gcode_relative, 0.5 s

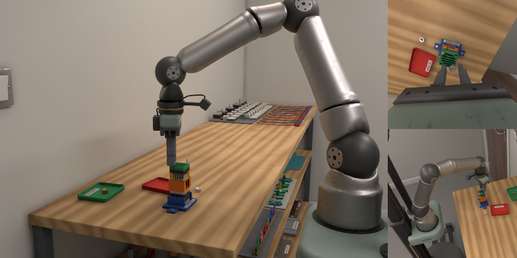R 474 70 129, 0 0 -100, -34 94 0, 28. Camera 59 998 414, 35 -92 -20, -93 -36 0

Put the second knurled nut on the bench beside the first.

G91 G1 X-0.1 Y-0.6 Z-0.9 A0.1 B0.0 C-57.1 S28.5
